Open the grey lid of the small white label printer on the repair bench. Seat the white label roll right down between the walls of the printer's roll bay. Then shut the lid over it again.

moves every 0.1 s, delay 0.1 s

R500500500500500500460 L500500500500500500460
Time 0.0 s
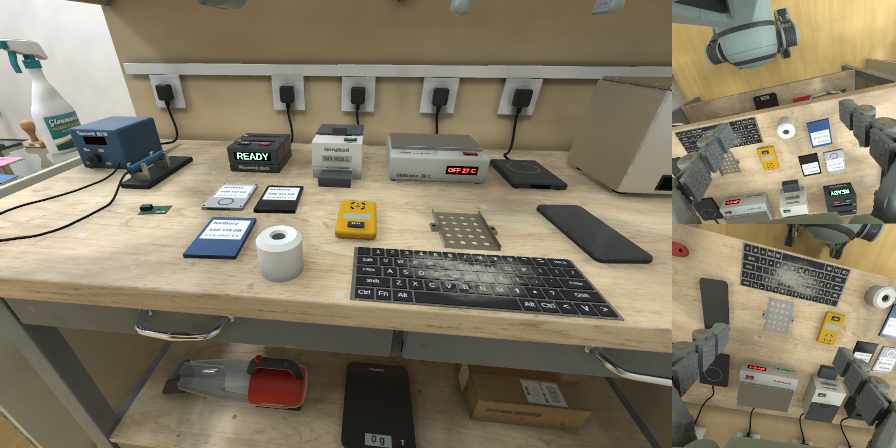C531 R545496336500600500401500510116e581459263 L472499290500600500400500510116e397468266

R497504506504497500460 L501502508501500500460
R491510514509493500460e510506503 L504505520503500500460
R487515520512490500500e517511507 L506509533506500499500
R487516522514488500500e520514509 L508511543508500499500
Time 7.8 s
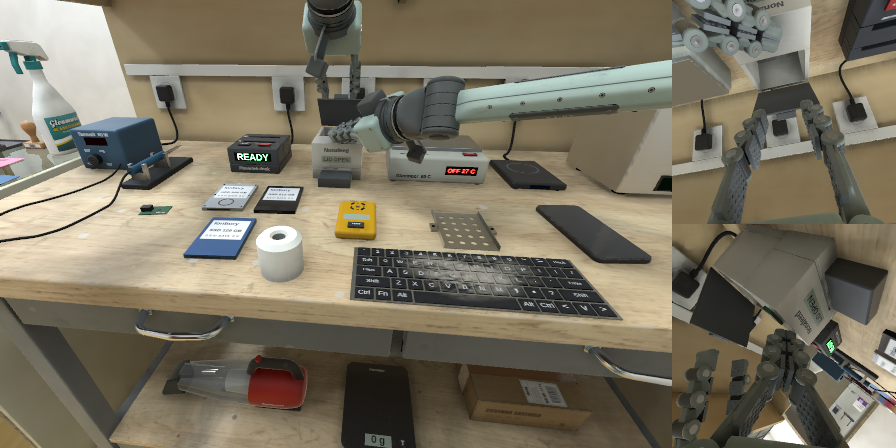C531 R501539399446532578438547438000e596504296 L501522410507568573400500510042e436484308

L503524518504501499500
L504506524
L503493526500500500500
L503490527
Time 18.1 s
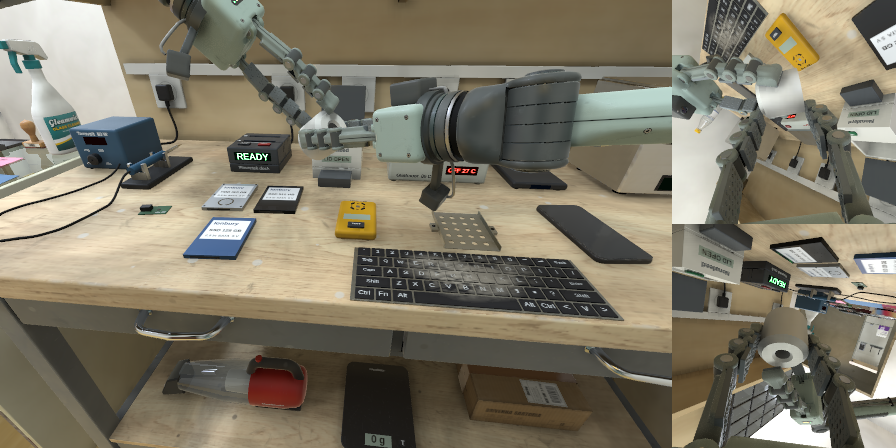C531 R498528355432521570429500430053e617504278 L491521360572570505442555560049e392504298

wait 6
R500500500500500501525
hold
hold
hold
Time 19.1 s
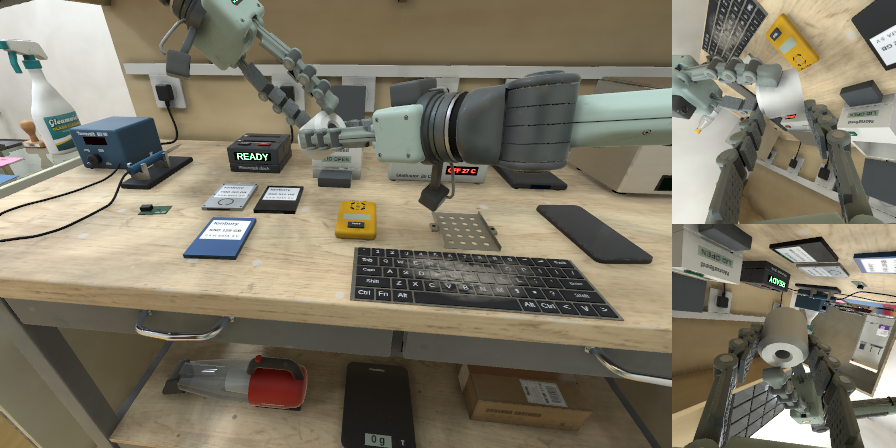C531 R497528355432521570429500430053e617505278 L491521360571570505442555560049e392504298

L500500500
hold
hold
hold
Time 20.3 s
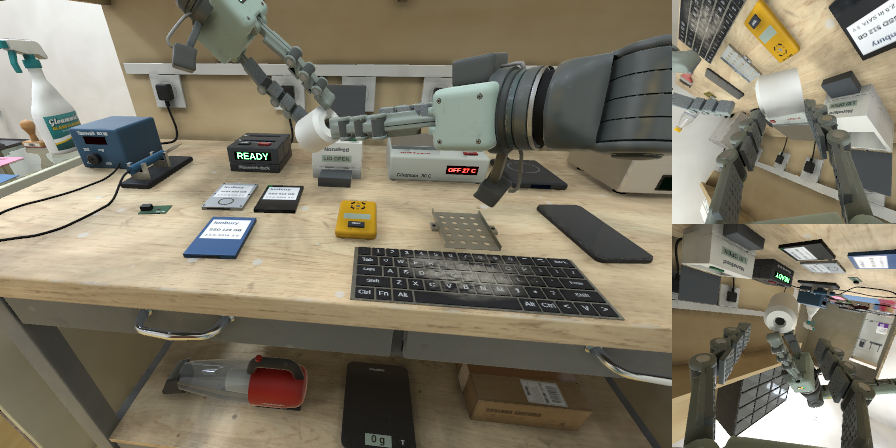C531 R510522346432521570428500430078e627504263 L490521369566574514434549556049e396501299

R501500500 L509501526507485510500
L509500526507485510500e524477503
L509500525507486509500e526477502
L509500525507486510500
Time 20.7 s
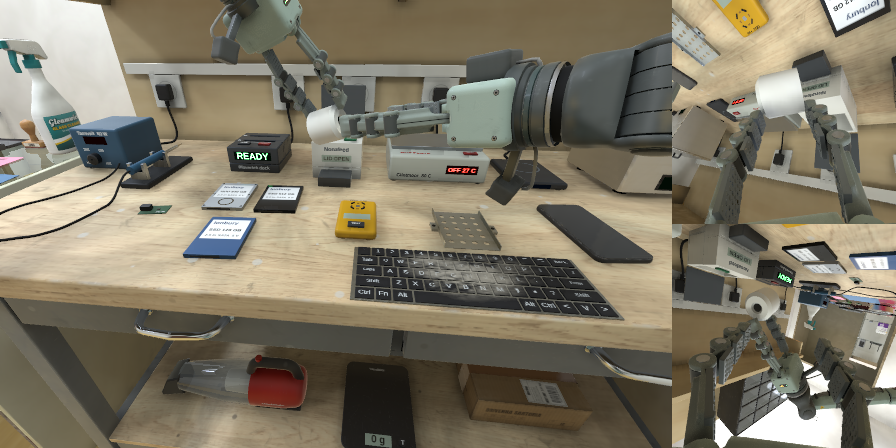C531 R512522346432521570429500430078e628504261 L494522380549580534416532544049e405493301

L508501525508486510500
L508501524508486510500
L507501529507487509500
L508502537505489507500
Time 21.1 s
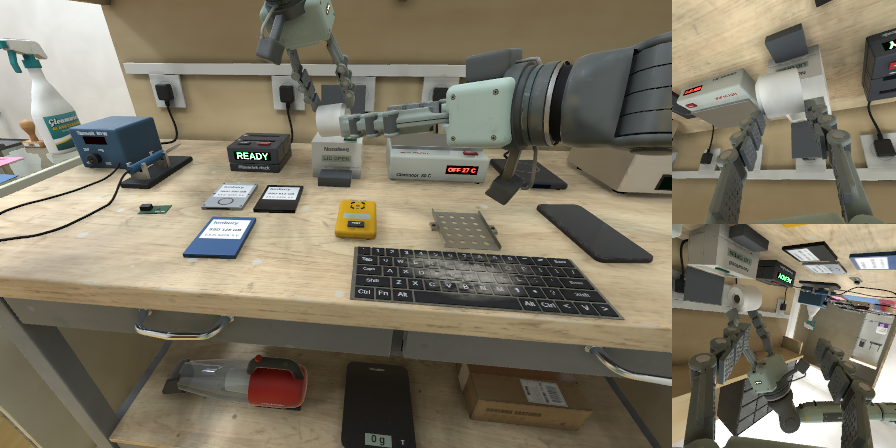C531 R512522346432521570428500430078e628504262 L498522391527581551405514528049e419485303

L508504544504491505500
L507505548504493505500
L506505545504495504500
L504505536504496503500
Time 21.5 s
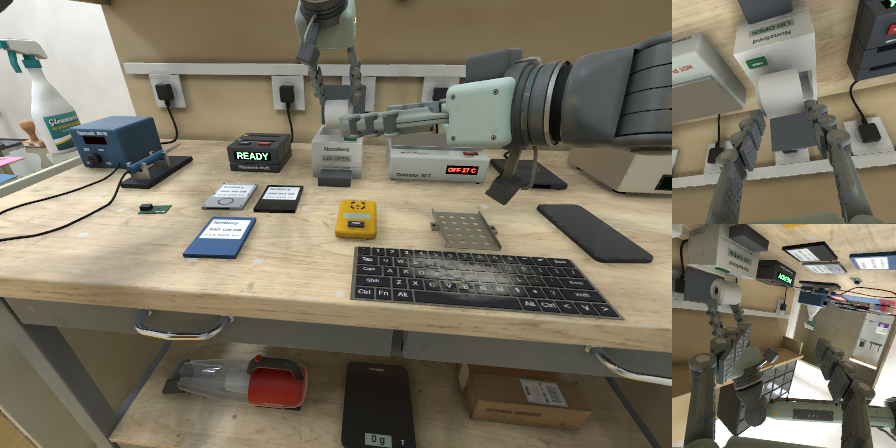C531 R512522346432521570428500430078e628504262 L501523407513580558401505516049e439488310

L502502523503497502500
L501500510
L500500502
hold
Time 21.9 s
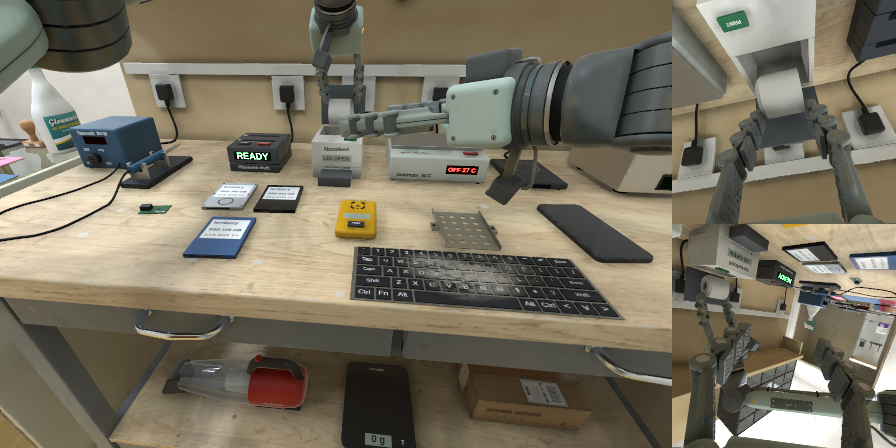C531 R512522346432521570428500430078e628504261 L502524420507579561401500510049e452493313

hold
hold
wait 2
L499499499
hold
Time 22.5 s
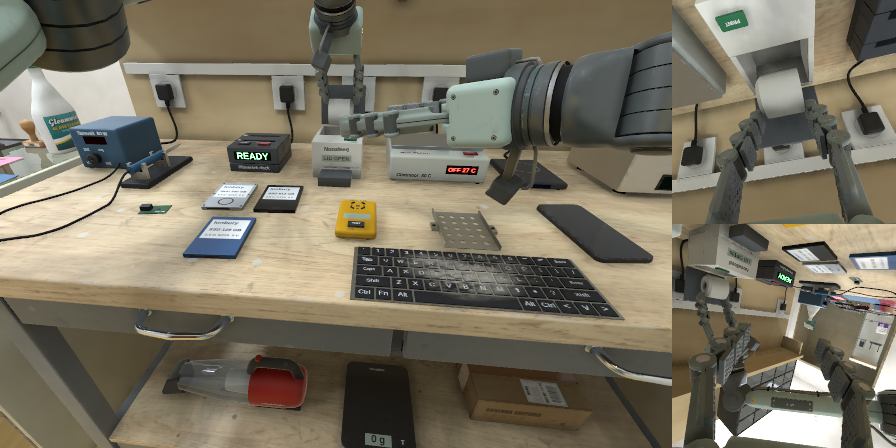C531 R512522346432521570429500430078e628504261 L502524421507578562401500511049e452493313

hold
hold
L501510501498500500500
L501520501497500500500
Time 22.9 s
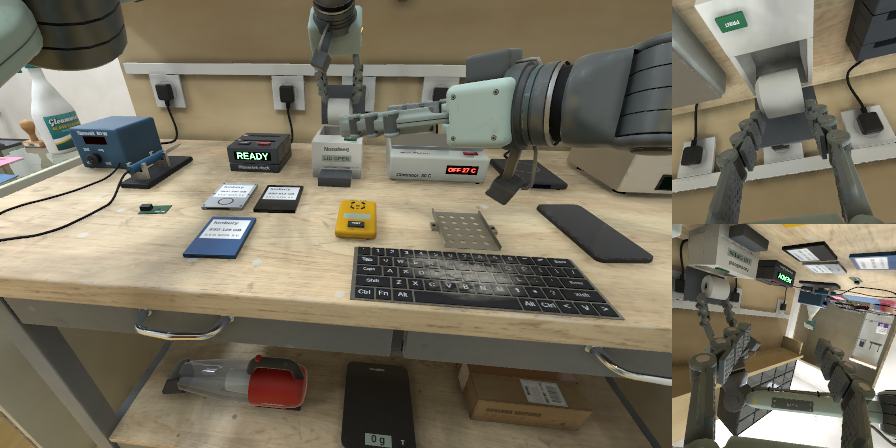C531 R512522346432521570429500430078e628504262 L502525420507579561401500511049e451493313

L501525502496500501500
L499523501496500501500
L500520500497500500500
L500516501498499500500
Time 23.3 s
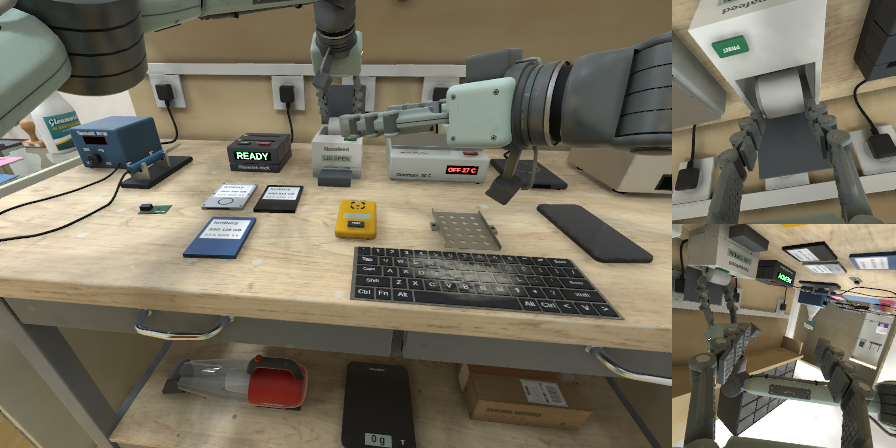C531 R512522346432521570428500430078e628504261 L502535421506582556401500511049e453498315

L500513501
L500512500499500500500
L499511500499500500500
L500509500499500500500
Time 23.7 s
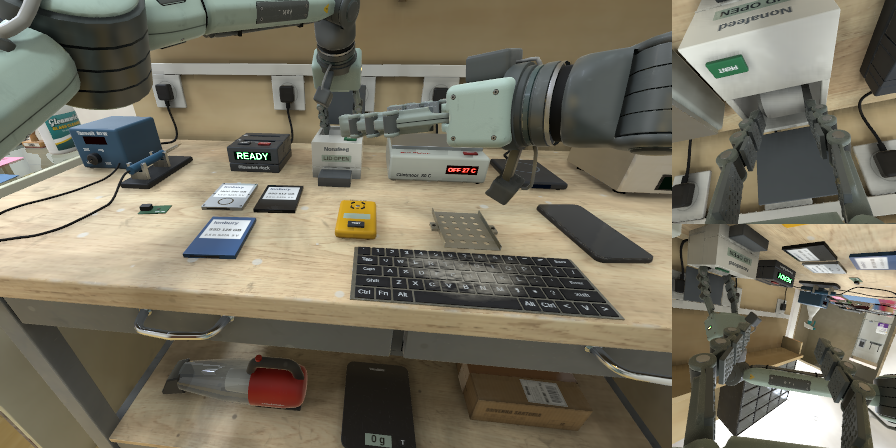C531 R512522346432521570429500430078e628504261 L502541421506583555400500510049e453500317

L500505500
L500502500
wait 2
L500500500500500500510
L500500500500500500505
hold
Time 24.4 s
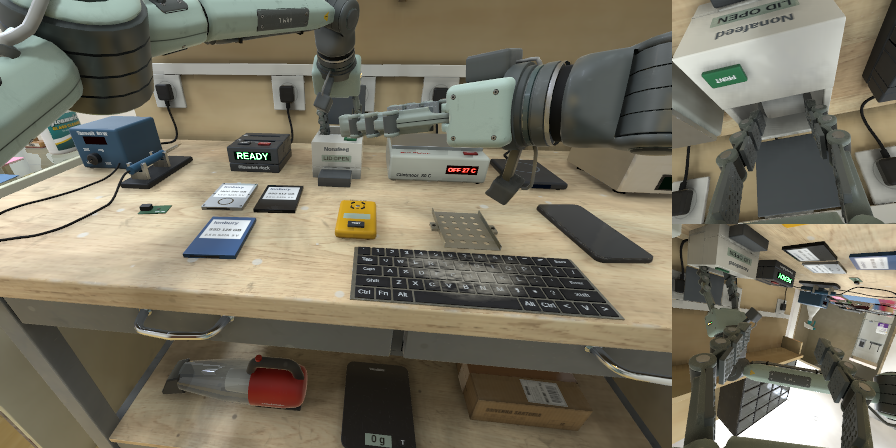C531 R512522346432521570429500430078e628504262 L502543421506584555400500510049e452501317

hold
hold
hold
hold
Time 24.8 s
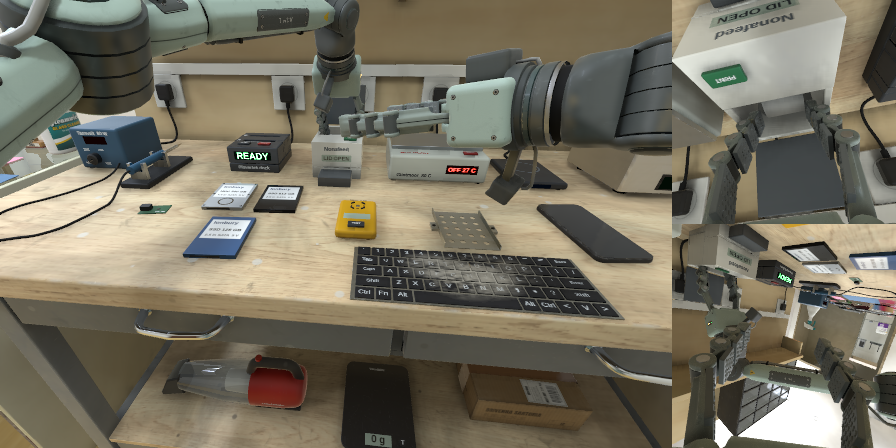C531 R512522346432521570429500430078e628504261 L502543421506584555400500510058e453502317

hold
hold
hold
hold
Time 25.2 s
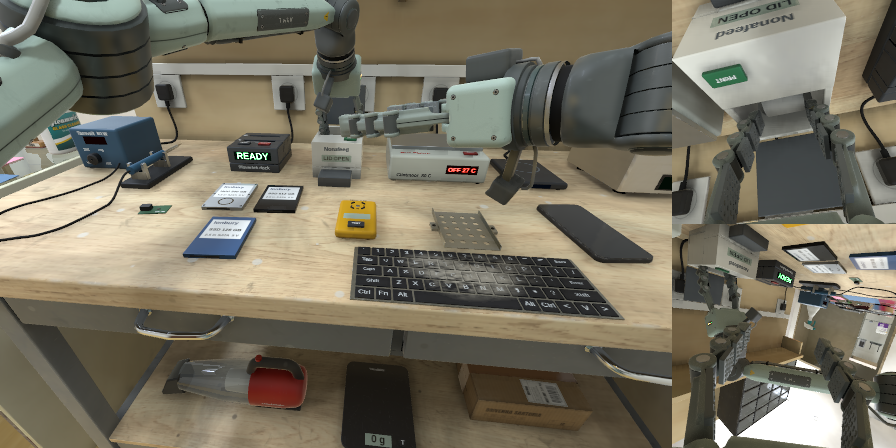C531 R512522346432521570429500430078e628504262 L502543421506584555400500510054e452501317

L500491500
L500481500
L501470502506500500500e500485494
L502464506512500499500e490478491
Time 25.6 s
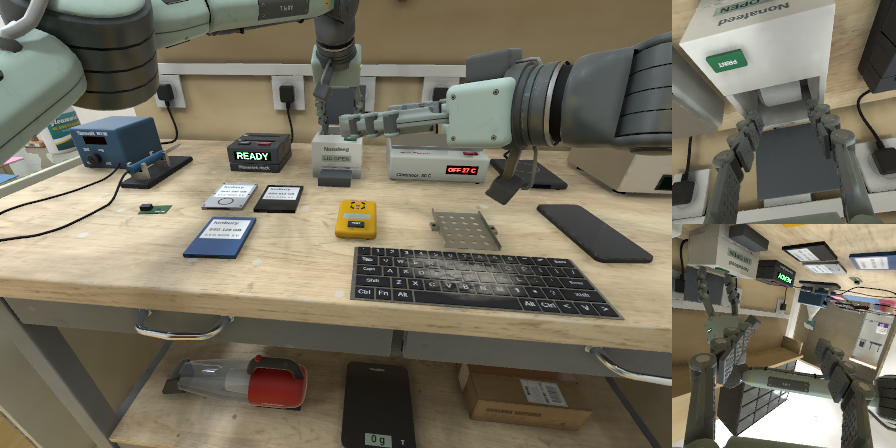C531 R512522346432521570429500430078e628504261 L502538422506583555400500510054e454501316

L500460507514500498500
L500460507514500498500
L501460507514500499500
L501463509514500499500
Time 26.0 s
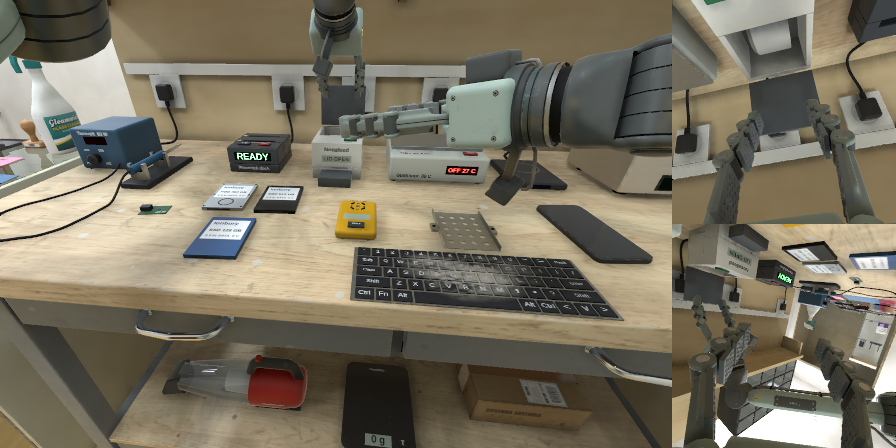C531 R512522346432521570429500430078e628504262 L502520425507569572400500510054e449492313

L502478522512500498500
L504497534509500499500
R501501501 L504517530505500500500
L502526513
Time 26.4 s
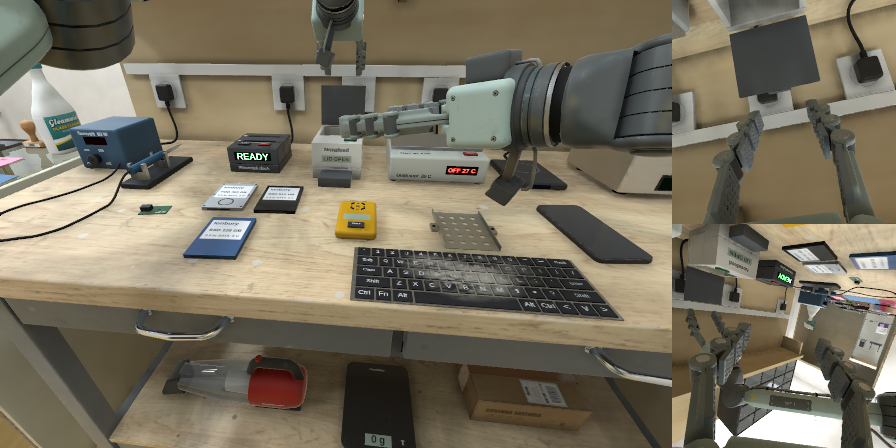C531 R512522346432521570428500430078e628504261 L503514435508557582400500510054e453493313

L498518490498500500500
L497507470495500500500
L496509462492500501500
L496514464491500501500
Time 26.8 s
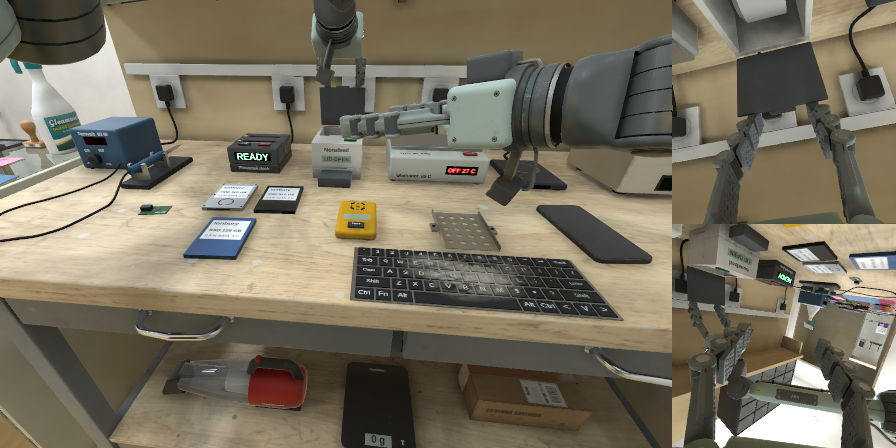C531 R512522346432521570429500430078e628504262 L503520428508560579400500510054e448492313

L497519470491500501500e484490493
L497523476490500501500e490495496
L499529484490500501500
L499530491491500501500
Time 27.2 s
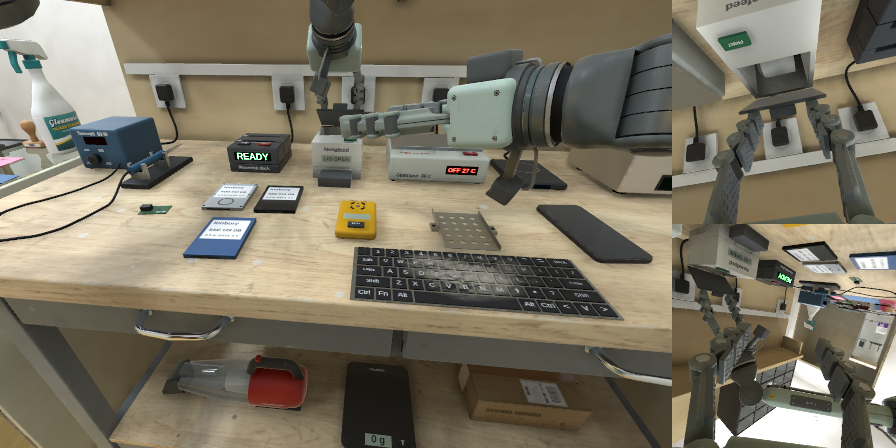C531 R512522346432521570429500430078e628504261 L501529416507570571400500510054e440487310

L500525495493500501500
L500517498496500500500
L500512499498500500500
L500514500
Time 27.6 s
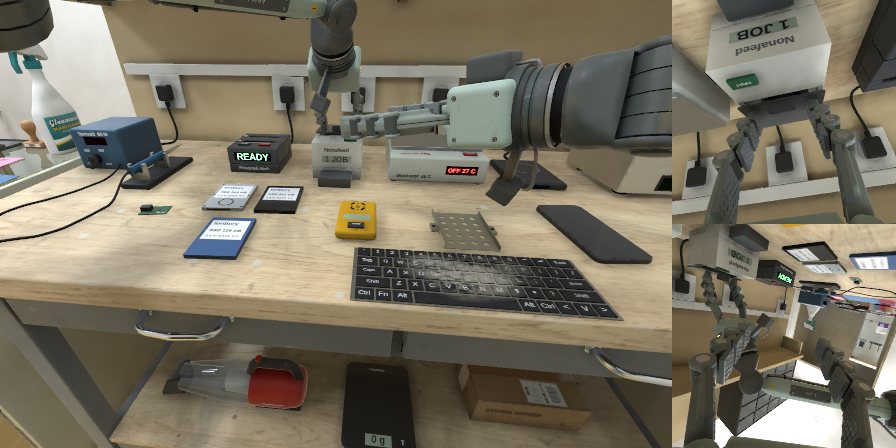C531 R512522346432521570429500430078e628504262 L501537414506575565400500510054e440490312

hold
hold
hold
L500499499
L499487496497500500540
